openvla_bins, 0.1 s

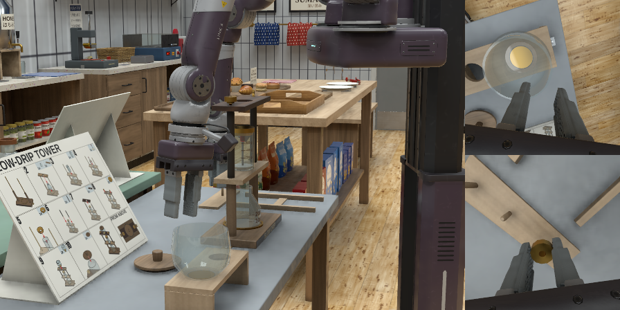R -43 81 2149, 0 98 18, 59 15 -79, 28. L -92 98 1313, -9 99 9, -69 0 -73, 34. Base. Camera 527, -1 -98 -18

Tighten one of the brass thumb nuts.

130 113 120 128 104 123 55 130 116 138 129 104 122 93 128 128 128
